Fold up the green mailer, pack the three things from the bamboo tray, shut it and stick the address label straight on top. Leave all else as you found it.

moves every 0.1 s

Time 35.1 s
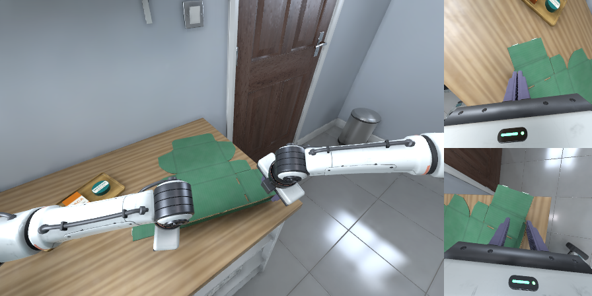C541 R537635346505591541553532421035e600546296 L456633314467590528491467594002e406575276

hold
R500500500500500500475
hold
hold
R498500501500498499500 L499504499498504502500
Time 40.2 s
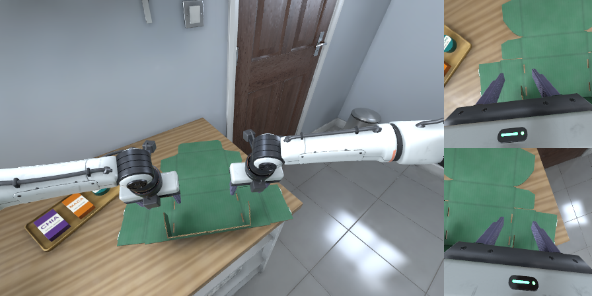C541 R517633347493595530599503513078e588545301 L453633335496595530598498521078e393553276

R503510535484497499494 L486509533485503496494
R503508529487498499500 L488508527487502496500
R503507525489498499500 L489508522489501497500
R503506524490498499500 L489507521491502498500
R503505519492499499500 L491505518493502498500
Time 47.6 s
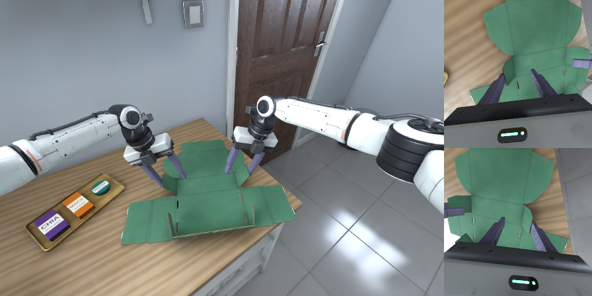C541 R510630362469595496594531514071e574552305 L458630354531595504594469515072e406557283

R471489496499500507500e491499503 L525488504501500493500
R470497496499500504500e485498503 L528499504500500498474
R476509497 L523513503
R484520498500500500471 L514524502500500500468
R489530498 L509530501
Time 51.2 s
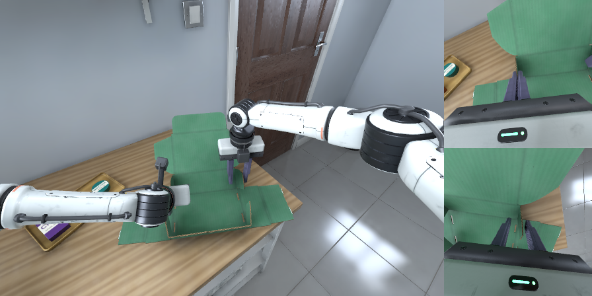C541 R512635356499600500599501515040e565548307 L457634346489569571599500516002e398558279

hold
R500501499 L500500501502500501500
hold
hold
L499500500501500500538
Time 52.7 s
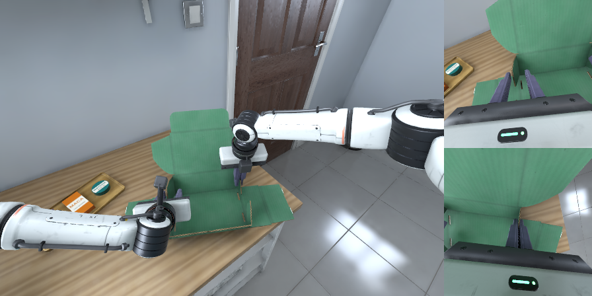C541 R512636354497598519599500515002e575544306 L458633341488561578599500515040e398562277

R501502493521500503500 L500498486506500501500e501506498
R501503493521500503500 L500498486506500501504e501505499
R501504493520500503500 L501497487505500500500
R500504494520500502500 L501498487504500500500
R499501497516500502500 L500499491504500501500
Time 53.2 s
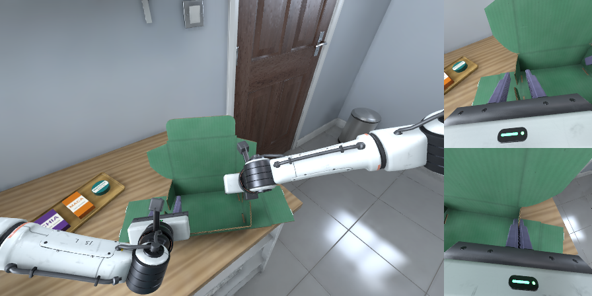C541 R513637350492583555599500515002e585547303 L458631333487553584599500515044e398566276

R499500499508500501500 L500500495
L500500498
R500500501501500500500 L500500499
hold
hold
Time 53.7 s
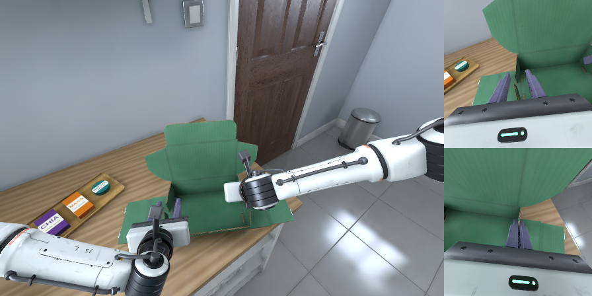C541 R512637350491579561599500515002e585549302 L458631332487551585599500515044e398567275

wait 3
R501501501
hold
hold
L500500500500500500480
L502500502501500500500
L504499503502501500460
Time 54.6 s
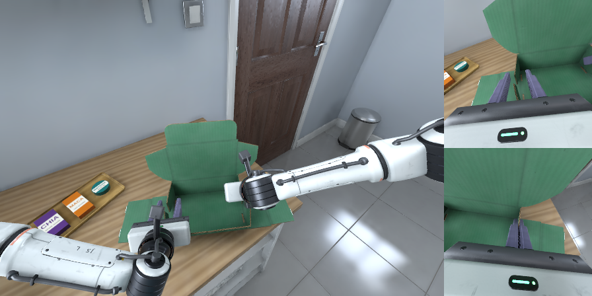C541 R513637350491579561599500515002e585549302 L459631332487550586599500515044e399567275

L504499502501501500460
L501500501500501500460
L500500500500500500475
L500500500500500500500
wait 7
L500501501499500500500
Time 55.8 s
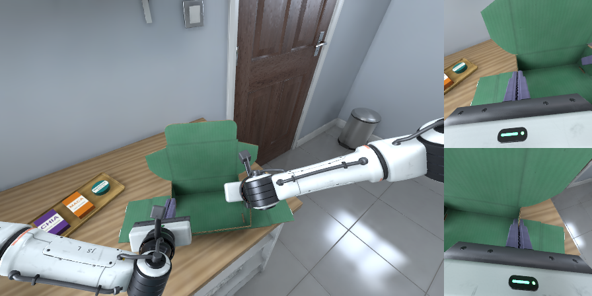C541 R513637350491579561599500515002e585549302 L460631333488549586599500514002e399567276

L499506503493500499500
L499511505487500499500e497488503
L498516504483499498500e498486504
R498500499500499501534 L498520504481499498500
L497523504481499499500
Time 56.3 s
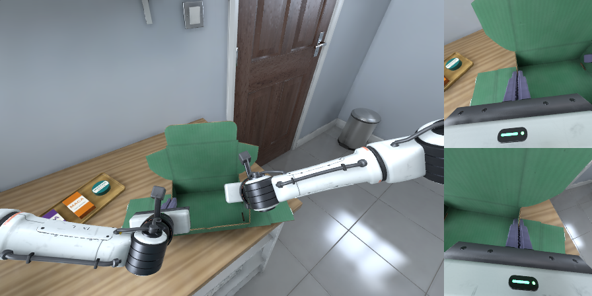C541 R513637351491578562599500515003e585550303 L459634335491565575599499512003e396562277

R499496497497500500500 L497523503481498499500
R501473491491501499500e504474501 L498523502481498499500
R505454486485501499511e511457498 L498523500482499498500e503497503
R510461487485500499500 L498519499487500499500e503497503
R518479493487500500481 L498516499e502499502
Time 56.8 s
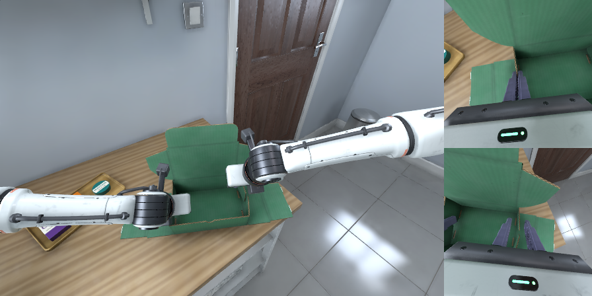C541 R515623345493587548599501514036e589537302 L460639337492583556599500513003e397557279

R537490497485500501500 Le502502501
R556494498482499502470 L498514499497500499500
R564495498481499503500 L497513499498500495500
R564498498482499503465 L497513499499500490500
R560510501487499504500 L497513498500500487500
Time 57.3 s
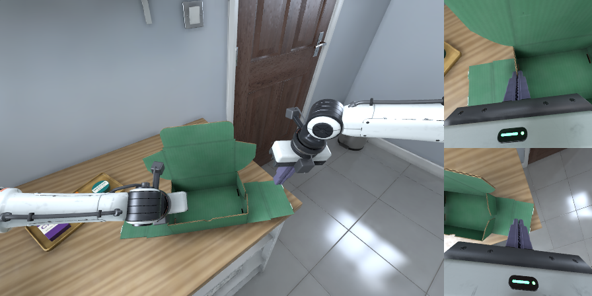C541 R544619343488597519599509514000e610534288 L459640337499584555599493513003e393557276

R552524505492499506500 L498512498500500488500
R528539504496500509500e512517488 L498512498500500493500
R501548501497500513500e503522496
R485544499497499517500e499525500
R479531498498500519500
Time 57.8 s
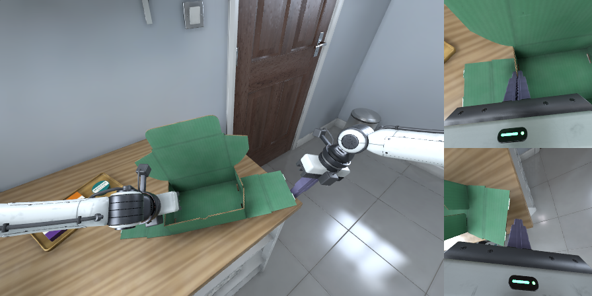C541 R555638344466594509594532513000e617545282 L458640336508582556597481513002e388558271

R481508498499500513500 L500512499
R484489498500500506500 L500512499499500501500
R485482497500500504500 L500512499498500504500
R486483497499500504500 L501512498498500508500
R483483496499500505500 L501512498498500511500e520500516
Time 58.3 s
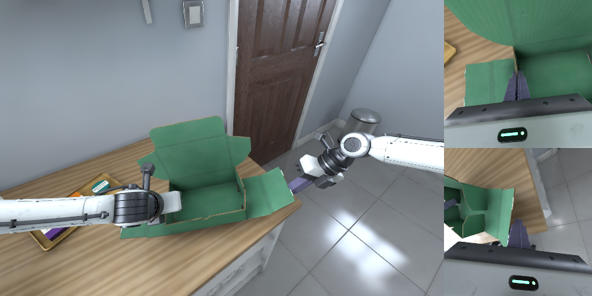C541 R546635342452587508588547512000e618547280 L459639337503583556598487513003e391558274

R478481496499500506514 L501512498497500512500
R475480496499500507500 L500512498497500509500
R475481495499499507533 L499512498497499505500
R472482493500499506500 L499512497497500503500
R475489490500499503528
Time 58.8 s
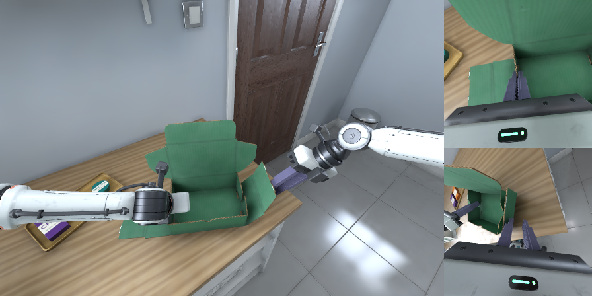C541 R534624339443582507582556511033e618546280 L459640337493584554599500514003e397556279

R481493493e497495504
R484496497500500499500e494492508
R488498499501500498500e494496507
R493499499e497500503
Re498499502
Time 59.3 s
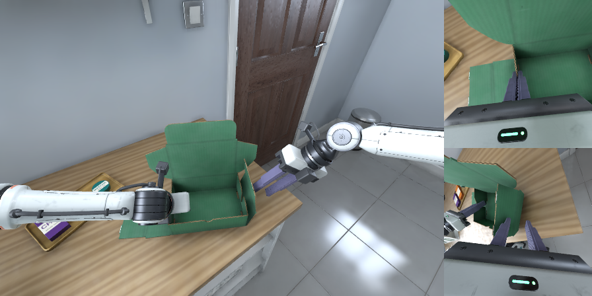C541 R527622337444583507583555511042e616544282 L459640337493584554599500513002e397557279

hold
hold
hold
R486501503 L501509497499500500504
R472501504 L500508497
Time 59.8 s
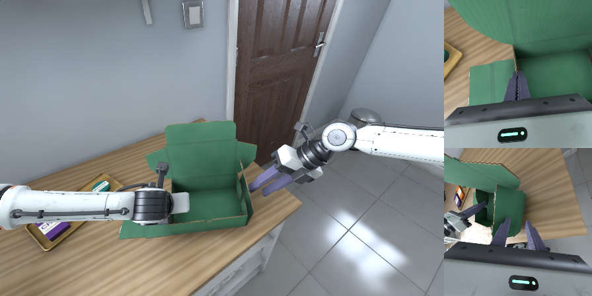C541 R522622337444582507583555511042e615544284 L459640337493584554599500513002e397557279

R470506503499501500500 L501506497
R475512501499501502500 L501505497
R481516501
R486516502
R490514502504501493500
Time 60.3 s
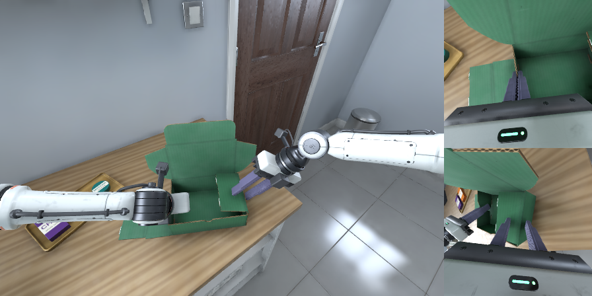C541 R512628337444582507582556510042e607547290 L459640337492584554599500514003e397557278

R495512501507502485500e478479518
R497509500509503481500e473474520
R499510500510504479500
R499511500511503480500
R499514500512503481500
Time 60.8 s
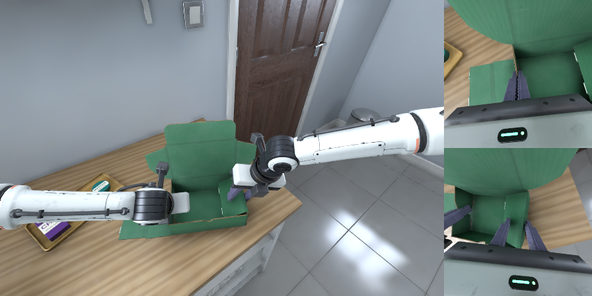C541 R510632338476593527597521513042e593537300 L459640337492584554599500514003e397557279

R500516500514502482500 L501505498499500500500
R501516500516502484492
R503518501518501491500
R505518501518500499500
R506510501512500502500e503514499
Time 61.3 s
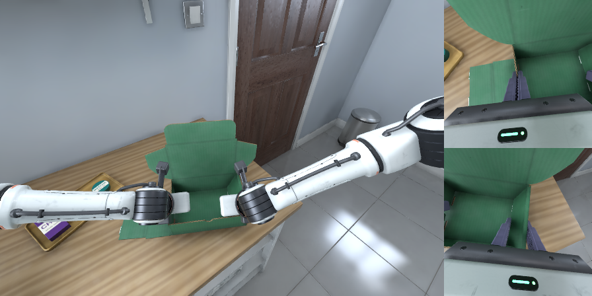C541 R511640337492583556599501513035e579543305 L459640336492584554599500514003e397557279

R508501501504501501493
R508497502500500499493
R508497502500500499493
R506498501500501499493
R504500501500501499500
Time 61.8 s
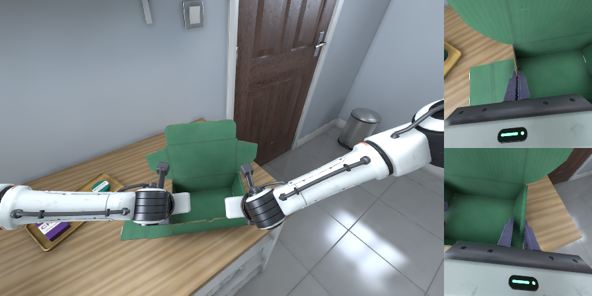C541 R513639338492582557599501513024e582543304 L459640336493584554599499514003e397557279

R503501501500501499493
hold
R502501501500500499493
hold
R500501501500501498493
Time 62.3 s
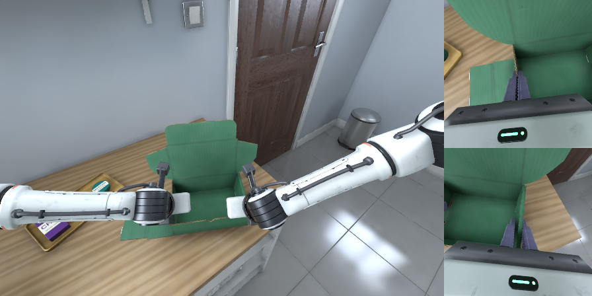C541 R514639338491581557599501513015e583543304 L459640336493584554599500514003e397557279

hold
R499500501500500499495
hold
R499500500499500499496
hold
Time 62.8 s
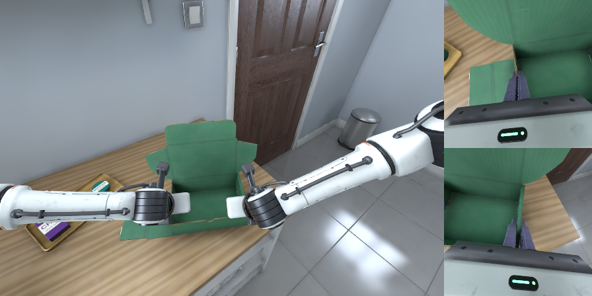C541 R514639338492582557599500513009e582543304 L459640336493584554599500514003e397557279

R498499500500501500497
R498497501
R498497501500501500497
hold
R498500501
R498501501
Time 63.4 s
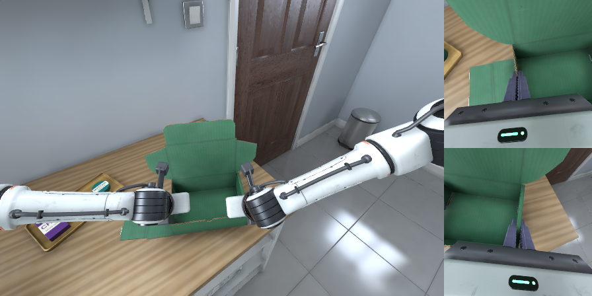C541 R514639338493582557599499513009e582542304 L459640336493584554599499514003e397557278

hold
R498501501
hold
hold
R498506500
R498511500
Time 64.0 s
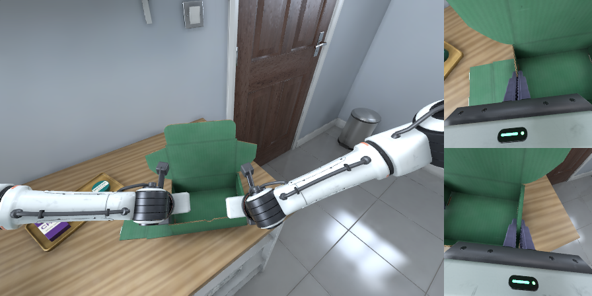C541 R514640338492582557599500513009e582543304 L459641336492584554599500514003e397557279

R499515500500501500504
R499520500e495511501
Re495510501
R500517499 L501504498499500500526
hold
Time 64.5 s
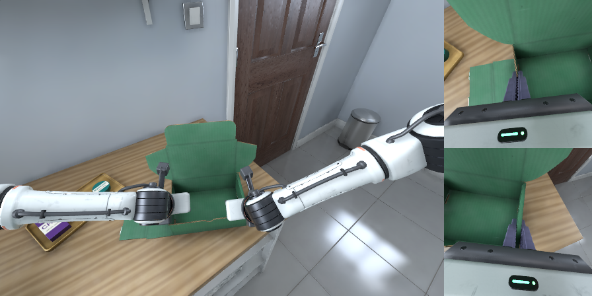C541 R514642339492581558599500514010e581545305 L459641337492584554599500514003e398557279

hold
L500503500
hold
hold
L500497500499500500500
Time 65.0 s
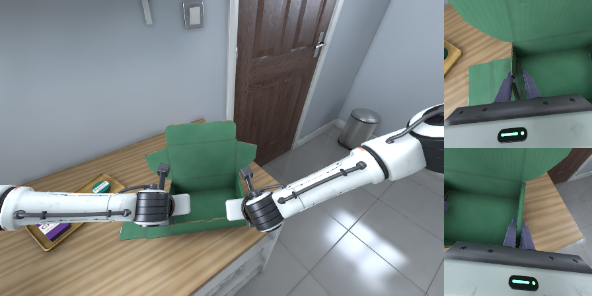C541 R514642339492581558599500513009e581545304 L459642336492584553599500514029e398557279

L501481496495501499500
L502464493490501498497
L503458492488500497500
L510461494487501496500e500472504
L527472506487502491493
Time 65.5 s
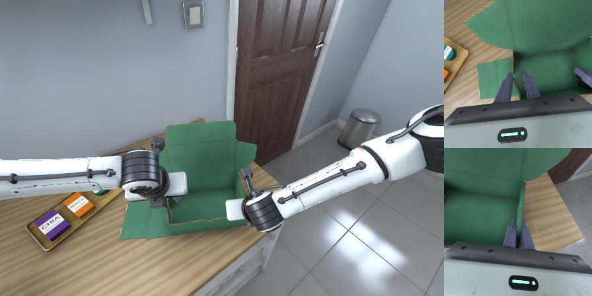C541 R514642339492581558599500513009e581545305 L461624332497592538599498513029e395546280

L544484519487502485500
L552493522488501483493
L554497521491501484500
L555500518494502486494e533511514
L556503516497501488500e536511513
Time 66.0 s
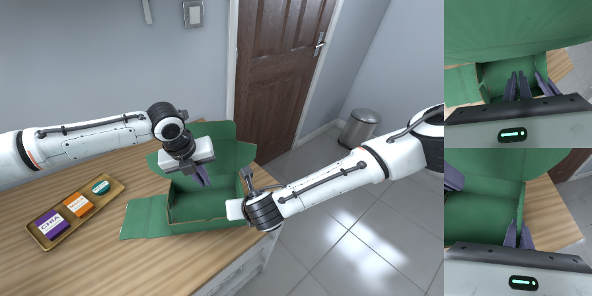C541 R514642339492581558599500513009e581545304 L489619342525595519595473512007e410549287

L558506515499501489497e539514511
L556507514499501490500e539514508
L537510510500500493500
L515511505
L502510502
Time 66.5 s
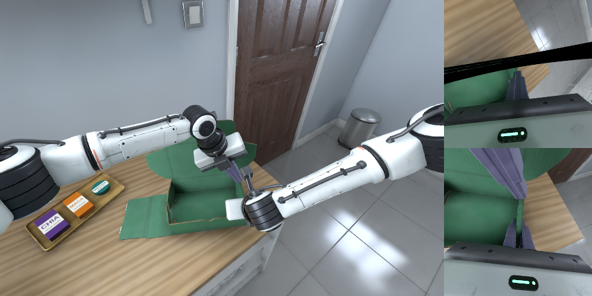C541 R514642339492581558599500513009e581545304 L512622348538591517591460512000e426555291

L500506502500500500500
hold
L500502501
hold
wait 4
L500502502
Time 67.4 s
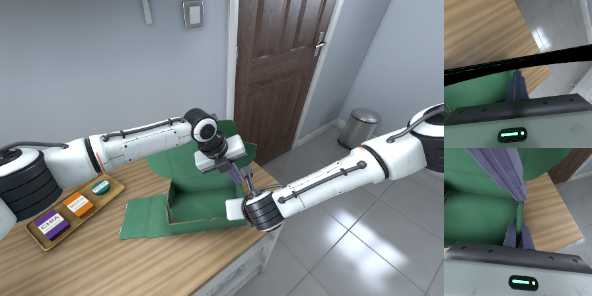C541 R514642339492581558599500513009e581545304 L512624348538591517591460512000e427556291

hold
hold
hold
R500511499499501500506 L499507501500499500500
L498512501
L498513501500499500500
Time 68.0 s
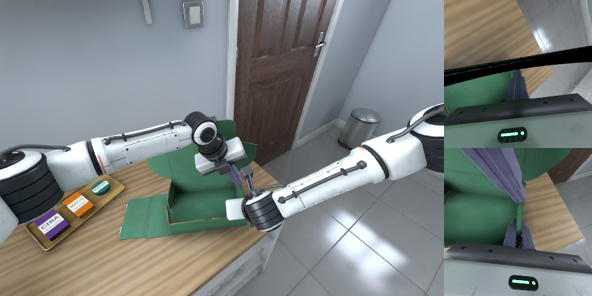C541 R514642339492581558599500513009e581545305 L512626348538591518591459512000e427557291

L499513502
L499517502
L499519502
hold
L498520502
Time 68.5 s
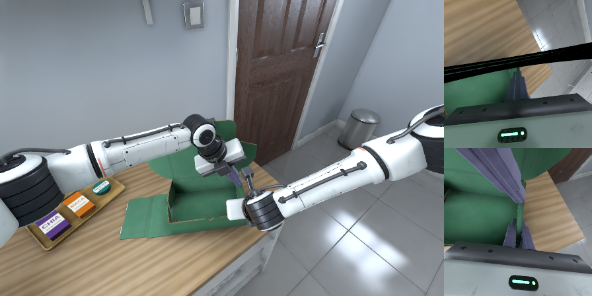C541 R514643339492582557599500513009e582546305 L512626349540590518590458512000e427558291

hold
hold
R499509499500501500507 L498521502
L498523502
hold
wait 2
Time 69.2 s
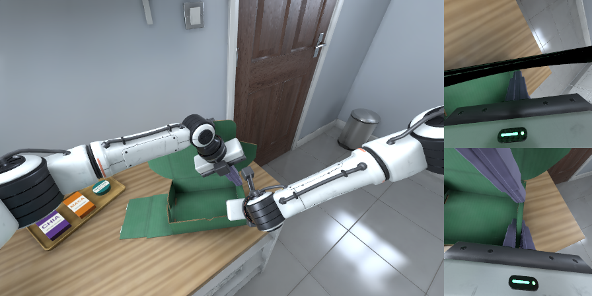C541 R514643339491581558599501514010e582546305 L512626349540590518589457512000e427558291

hold
hold
R500504499499501499490 L496501501
R500501499e495496502 L491482499499499504500e493483502
R500500499 L478475494500499506500e483477501
L461481485501500509500e472480497
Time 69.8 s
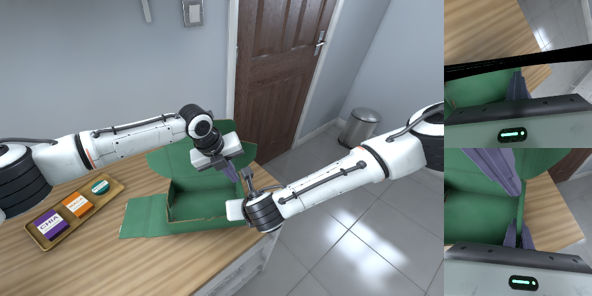C542 R514642338492582557599500513010e581544304 L507620346535592517592462514000e423552290

L450490482500500510500e466484493
L446494482499500509500e463487489
L445496484499500508500e463490486
L444498486499500507500e463492483
L443500488499500506500e464493481
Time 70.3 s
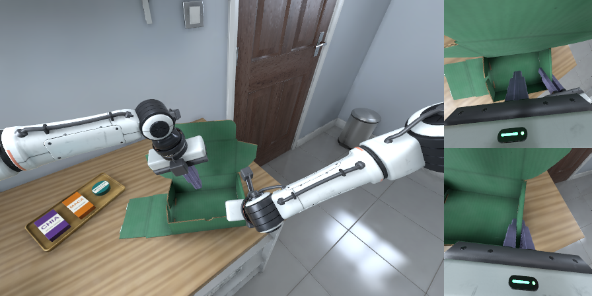C541 R514643338493582557599500513009e581545304 L478617337520596518596477514000e402546283

L443501488498500504500e463494477
L443502489498500504500
L443502490499500504500
L444502490499500504500
R500501500500500501500 L444501489499500504500
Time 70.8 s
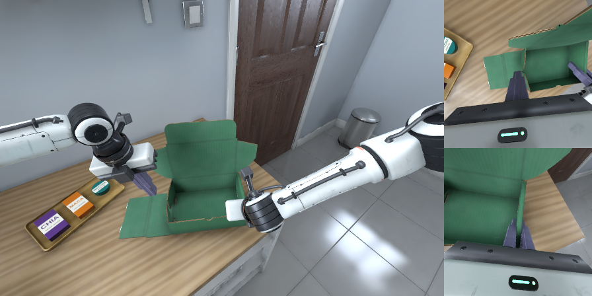C541 R514643338493582557599500513009e581545304 L446617331513598516598484514000e383544269

R500500500499500505500 L444503489499500504500e475495471
R501500500498500510500 L444506491
R501500500498500513500 L448514493500500500500
R501500500499500512500 L455525494500500496500
R500500500499500507500 L478539498501500491500
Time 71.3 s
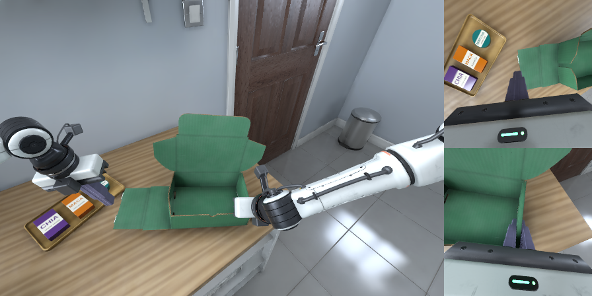C541 R515642338479581555598517513009e592546300 L417623326513598516598485514000e371545252

L501547501502500487500
L516542502502500483500e501519495
L521529503503500481500e501516495
L519507502503499487500
R500500500500500499500 L516489501501499494500
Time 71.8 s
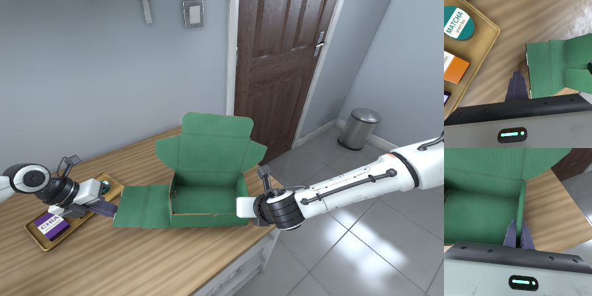C541 R515642338477580555597519512009e593547299 L423641327540590520589457513000e371554248

R500500500500500496500 L514481501501500497500
R499501500501500493500 L515482500501500496500
R498501500502500490500e476496510 L518482500501500495500
R499501500502500488500 L522482501501500494514
R500502500501500491500 L525481502501500493500
